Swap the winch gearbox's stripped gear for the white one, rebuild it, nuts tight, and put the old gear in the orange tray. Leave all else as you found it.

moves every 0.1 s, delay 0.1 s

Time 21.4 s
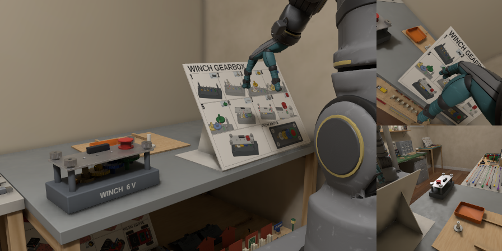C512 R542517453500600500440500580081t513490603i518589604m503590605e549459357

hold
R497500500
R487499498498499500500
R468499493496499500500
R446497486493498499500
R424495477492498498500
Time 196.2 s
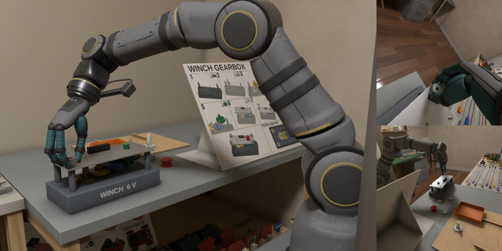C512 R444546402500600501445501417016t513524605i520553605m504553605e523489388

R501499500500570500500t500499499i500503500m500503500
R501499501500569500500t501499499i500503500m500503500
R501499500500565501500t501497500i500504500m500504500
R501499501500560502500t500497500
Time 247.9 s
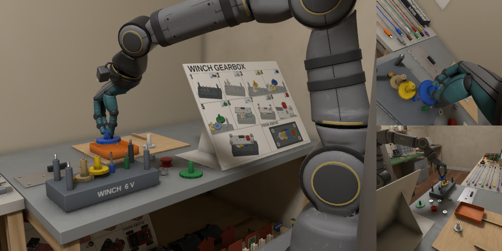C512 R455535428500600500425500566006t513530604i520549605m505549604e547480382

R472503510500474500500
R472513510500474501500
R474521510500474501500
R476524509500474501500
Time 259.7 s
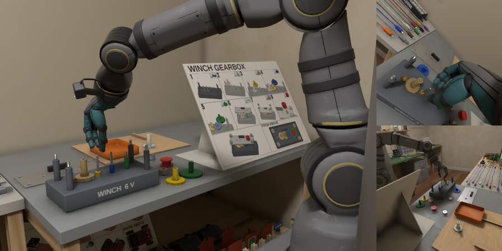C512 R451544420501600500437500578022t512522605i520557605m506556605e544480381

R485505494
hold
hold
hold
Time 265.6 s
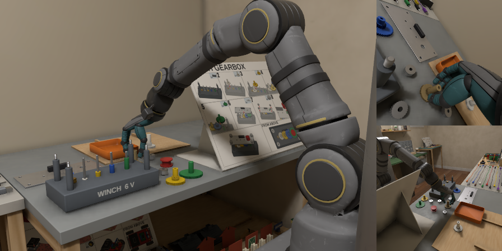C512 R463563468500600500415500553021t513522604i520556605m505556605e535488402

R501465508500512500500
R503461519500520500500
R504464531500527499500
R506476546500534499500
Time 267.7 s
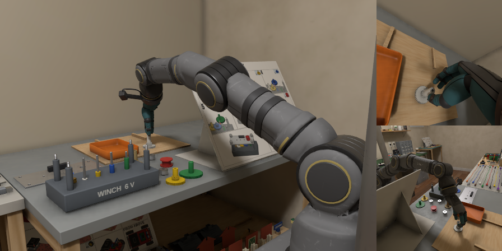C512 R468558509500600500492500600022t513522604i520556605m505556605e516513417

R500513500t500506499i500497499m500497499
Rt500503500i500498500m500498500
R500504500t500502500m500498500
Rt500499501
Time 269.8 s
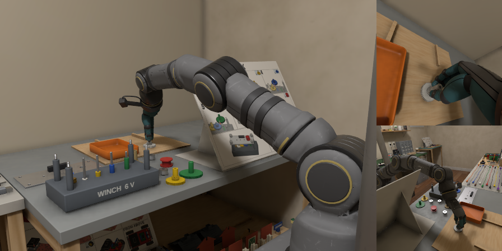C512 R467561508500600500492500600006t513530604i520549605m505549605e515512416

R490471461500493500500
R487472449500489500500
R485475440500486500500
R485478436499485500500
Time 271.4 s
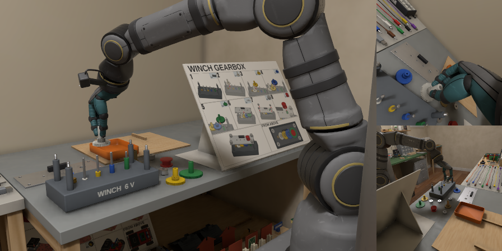C512 R449541431500600500438500579006t513530604i520549605m505549605e538481380

R490500460
R493501473499498500500
R497501486
R499501494
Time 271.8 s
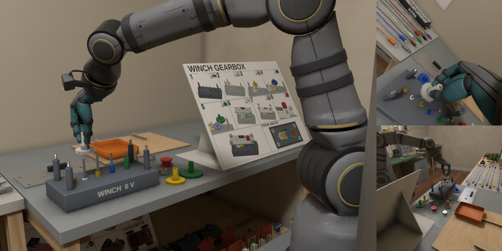C512 R446541419500600500434499575006t513530604i520549605m505549605e539481378

Rt501506498m500498500
R500500500
hold
hold
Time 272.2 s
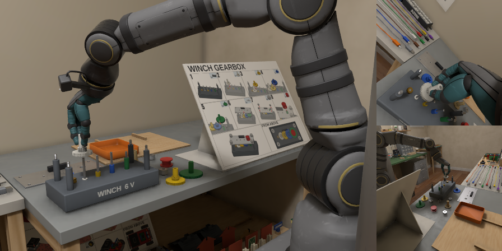C512 R445541417500600500434500575006t513531604i520549605m505549605e539481378

R501500501
R501502501
R501503501
R501503501
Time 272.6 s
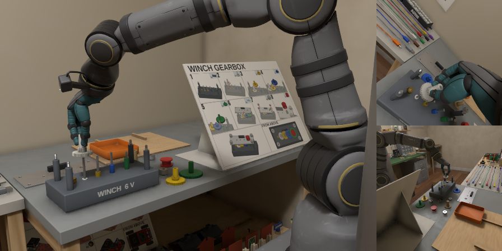C512 R445541417500600500434500575006t513531604i520549605m505549605e539481378

R501504500
R501505500
R501506500
R500506501
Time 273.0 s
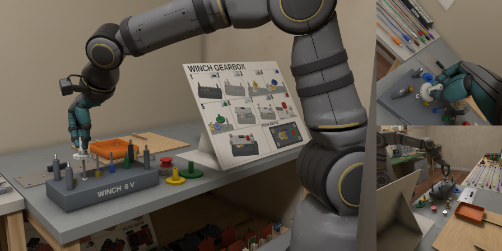C512 R446543417500600500434500575006t513531604i520549605m505549605e539481378

R500507501
R500507501
R501507501
R501507501
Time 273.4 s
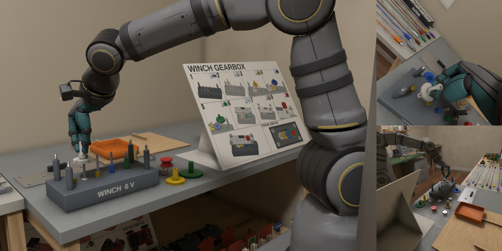C512 R446545417500600500434500575006t513531604i520549605m505549605e539481378

R501507501
R500507501
R500507501
R500507501
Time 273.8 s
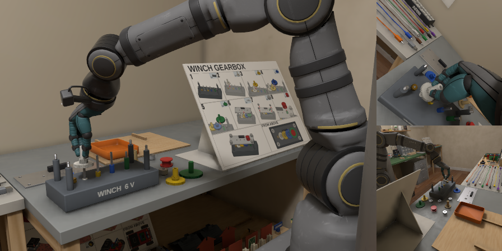C512 R446547417500600500434500575006t513531604i520549605m505549605e539481378

R500507501
R501507501
R501507501
R501507501
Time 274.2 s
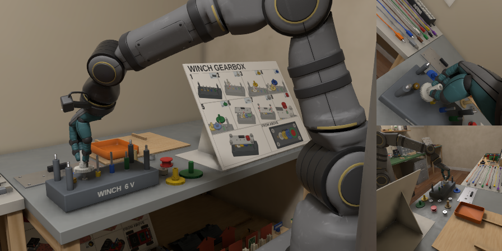C512 R446550417500600500434500575006t513531604i520549605m505549605e538482378

R500507501
R500507501t500504499i500499500
R500507501
R501507501
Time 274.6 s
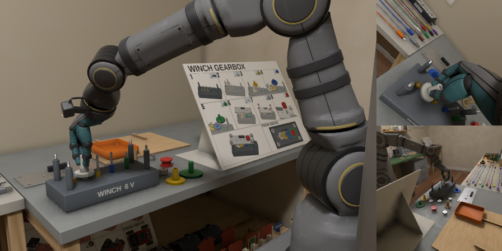C512 R446552417500600500434500575006t513531604i520549605m505549605e537482378

R501506501
hold
R500502501
Ri500497499m500498499
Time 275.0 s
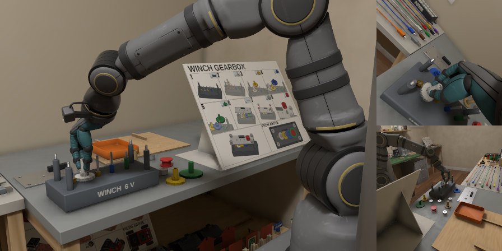C512 R446554417500600500434500575006t513531604i520550606m505549605e537482378

hold
hold
Rt500502500i499499500m500499500
Rt500501500i500501500m500500501
Rt500499500m500501500
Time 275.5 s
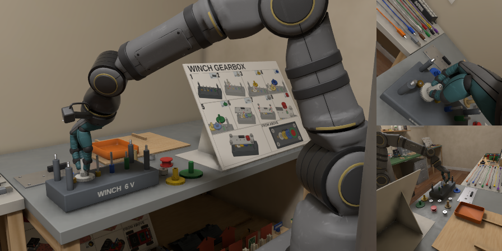C512 R446554417500600500434500575007t513529605i520550605m505549606e536482378

Rt500498500i500502500m500502500
Ri500503500m500503499
Rt500497500i500504500m500503500
Rt500494500i500506500m500506500
Ri500504500
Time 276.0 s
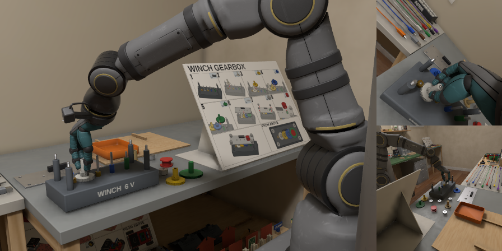C512 R446554417500600500434500575015t513526605i520554605m505553605e536482378

hold
hold
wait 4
R501494501
R500489501
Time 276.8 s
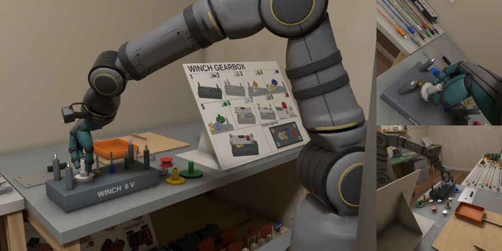C512 R446554417500600500434500575021t513523605i520556605m505556605e537482378

R500480501
R498475502500499500500
R492471507500498500500
R487469513500496500500
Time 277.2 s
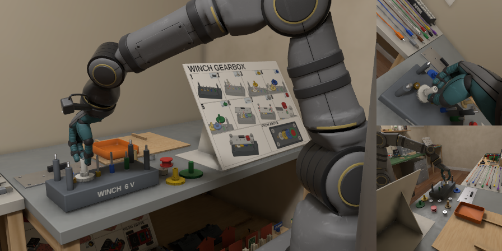C512 R445548418500600500434500575021t513523605i520556605m505556605e538481378

R486469522500492500500
R492470530500488500500
R506476538500484500500
R521483543500481500500
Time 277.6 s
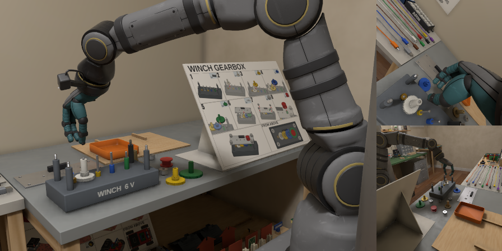C512 R441538424500600500427500569021t513523605i520556605m505556605e535482381

R538494543500478500500
R549503540500476500500
R557511534500475500500
R561517527501474501500
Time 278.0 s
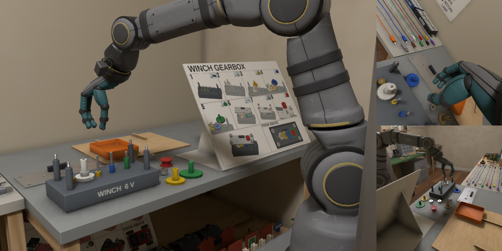C512 R453537437500600499413501550021t513523605i520556605m505556605e543480385

R563521518501473501500
R564524510500473500500
R563525500500474500500
R560526492500475500500
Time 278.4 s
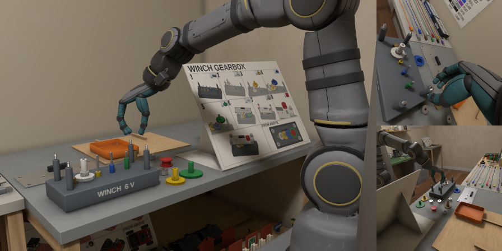C512 R470542443500600500404500526021t513523605i520556605m505556605e550479384

R551523486500481500500
R540521483500487499500
R527520486500493499500
R516521491
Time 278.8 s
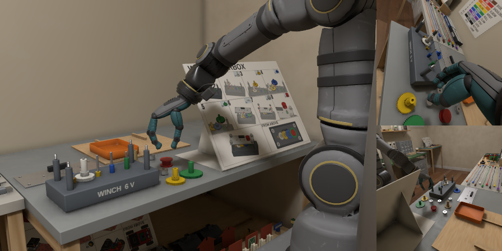C512 R487550440499600500400499504021t513523605i520556605m505556605e557479382

R507520496
R503518499
R501512500
hold
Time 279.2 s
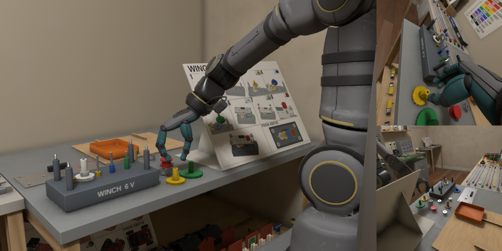C512 R491556438500600500400500501021t513523605i520556605m505556605e558478381

hold
hold
hold
R499503501
R499507501
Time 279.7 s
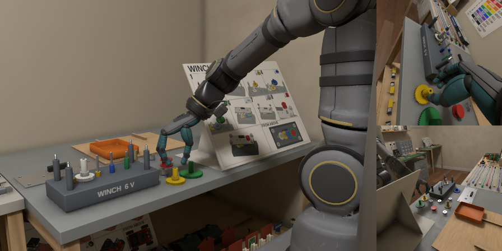C512 R492558438500600500400500501021t513523605i520556605m505556605e558479382

R499512501
R499514500t500503500i500497500m500497500
R500514500t500504499i499498499m500498499
R500512500t501508498i499497499m500497499
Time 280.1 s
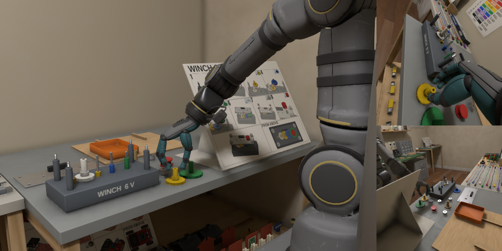C512 R491562438500600500400500501018t513524604i520555605m505555605e556479383

R500508501t500501500i499500500m500499500
Rt500503499i500498500m500498499
R500501501t500503499m500498499
Rt500499501i501500501m500499501
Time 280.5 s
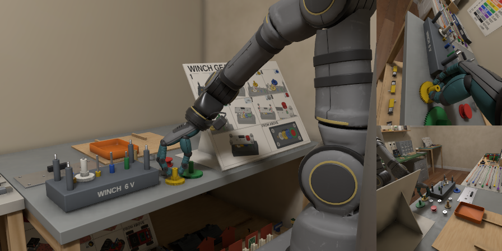C512 R491564438500600500400500501012t513528603i520553605m505553604e555479384

Rt500501501i500497500m500497501
Ri500496500m500497501
Rt500503500i500495500m500495500
Rt500502500i500499500m500499500
Rt500506498i499499499m500498498
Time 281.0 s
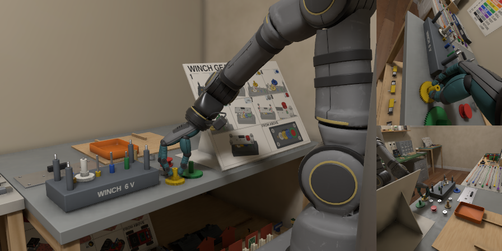C512 R491564438500600500400500501008t513529605i520550606m505549606e555479384

hold
Rt500507498i499496499m500496499
hold
Rt500504499i500497499m500497499
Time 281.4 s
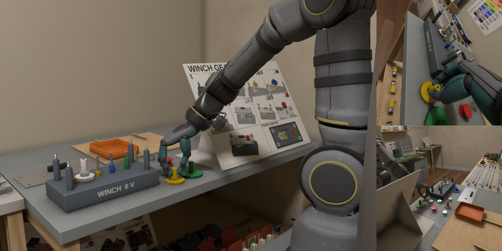C512 R491564438500600500400500501007t513530604i519550605m506549605e555479384

Rm500498499
hold
hold
R500495501
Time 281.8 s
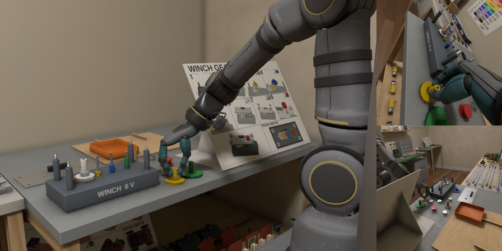C512 R491564438500600500400500501007t513530604i520550605m506549605e555479384

R500488501
R499476500
R498465499500501500500
R494454498499507500500
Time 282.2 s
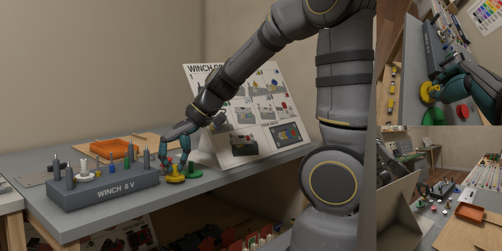C512 R491560438500600500400500501007t513530604i520550605m506549605e557479382

R488448496499513500500e523500487
R480447494500519500500
R473450491500522500500
R467455489500523500500
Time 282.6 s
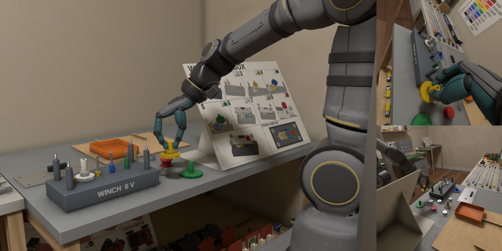C512 R488546436500600500401500512007t513530604i520550605m506549605e563479379

R462459486500524501500t501505499
R457466484500524501500t501506498m499497499
R454472483500524501500t501507498i499497499
R450481483500524501500
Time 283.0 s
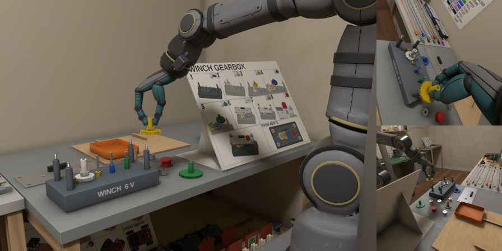C512 R475531431501600500408500540006t513530604i520550605m505549605e561478376

R449489482500524501500
R450503482500524501500i500496499
R455515484500523501500
R465527488500519501500
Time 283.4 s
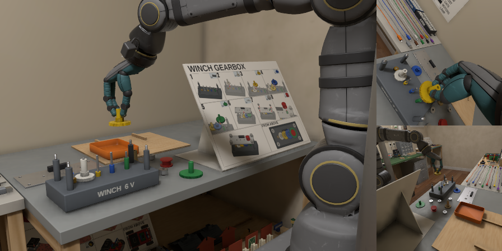C512 R461528426501600500420501560006t513531604i520550605m505548605e554478379

R475534492500515501500
R486532495500510501500
R493525498
R498514499
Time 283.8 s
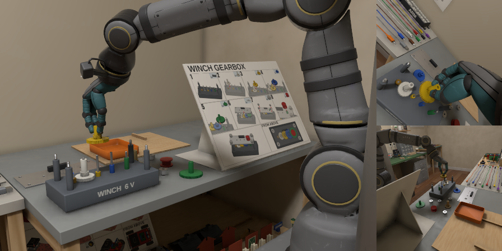C512 R451538422501600500433500574005t513531604i521550605m505548605e545480382

hold
hold
hold
hold
